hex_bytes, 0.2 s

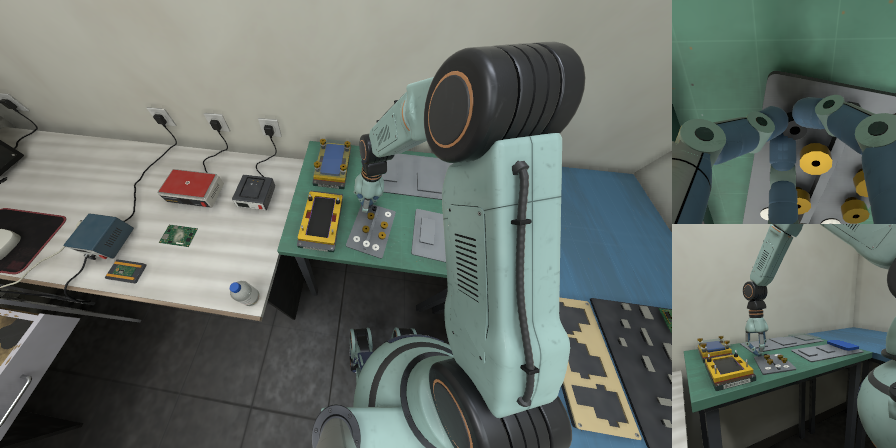R 103 651 444, 0 100 0, 77 0 -63, 8, tips 0 -6 146, 14 7 147, -13 7 147. Base. Camera 1503, 0 87 49, 100 0 0

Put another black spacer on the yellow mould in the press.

7B37DB6DD8018027E4FFF800800800800800800800800800800800800
